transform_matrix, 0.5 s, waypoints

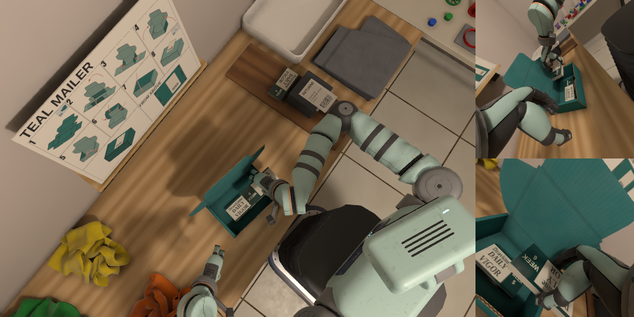R 427 41 125, 0 -1 -100, 100 -5 0, 54, tips 13 5 104, 18 71 105, 4 72 105. L 361 301 192, 0 2 -100, -51 86 1, 39, tips 13 -13 105, 17 -65 106, 4 -65 105. Base. Camera 379 201 1197, 15 -16 -98, -72 -69 0
right matrix: 0.055 0.998 -0.004 0.427 0.998 -0.055 -0.009 0.041 -0.009 -0.003 -1.000 0.125; gripper: 0.054; thumb: 0.013 0.005 0.104; index: 0.018 0.071 0.105; middle: 0.004 0.072 0.105
left matrix: -0.862 -0.507 0.001 0.361 -0.507 0.862 0.016 0.301 -0.009 0.013 -1.000 0.192; gripper: 0.039; thumb: 0.013 -0.013 0.105; index: 0.017 -0.065 0.106; middle: 0.004 -0.065 0.105
base: 0.000 0.000 0.000

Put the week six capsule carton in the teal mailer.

right matrix: 0.061 0.998 0.001 0.432 0.998 -0.061 0.003 0.108 0.003 0.000 -1.000 0.070; gripper: 0.038; thumb: 0.013 0.012 0.104; index: 0.018 0.067 0.105; middle: 0.004 0.071 0.105
left matrix: -0.862 -0.507 0.001 0.361 -0.507 0.862 0.018 0.300 -0.010 0.015 -1.000 0.191; middle: 0.004 -0.065 0.106
